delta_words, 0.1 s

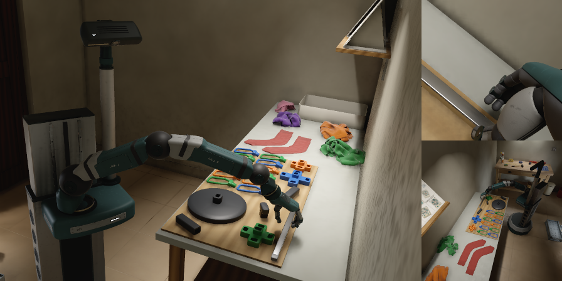R 340 825 1236, 8 98 16, 96 -3 -28, 36, tips 15 21 124, 21 73 125, 4 73 126. Base. Camera 1727, 3 39 92, 100 -7 0

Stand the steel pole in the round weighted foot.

R right 5 down 7 near 4 cw 1 tipright 1 open 1t500499500i500500500m500500500
